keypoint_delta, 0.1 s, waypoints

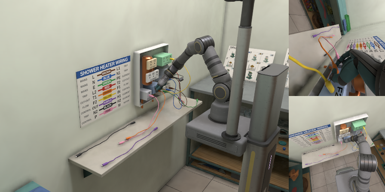R 85 651 1735, -40 87 29, -58 0 -81, 4, tips 15 26 91, 16 46 92, 6 38 52. Base. Camera 835, 0 37 93, 100 -1 0

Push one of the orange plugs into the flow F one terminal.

R496499502498501497503501504t500507496i501491494m500499500 B500500500
